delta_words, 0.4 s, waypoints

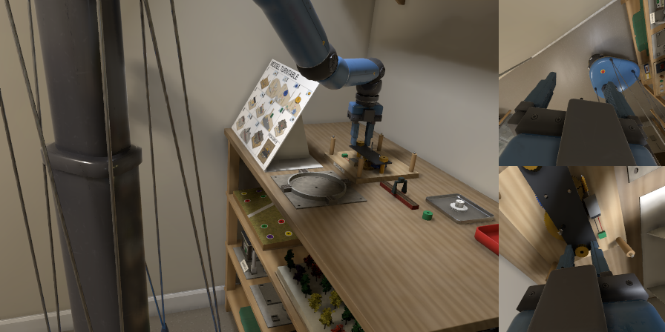R 370 439 1267, 0 100 0, -100 0 -4, 34. L -478 393 1318, 0 100 0, 92 0 -40, 94. Base. Camera 1367, 1 39 92, 100 -4 0

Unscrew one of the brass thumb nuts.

R right 0 cw 29 close 34 L right 0 B500500500
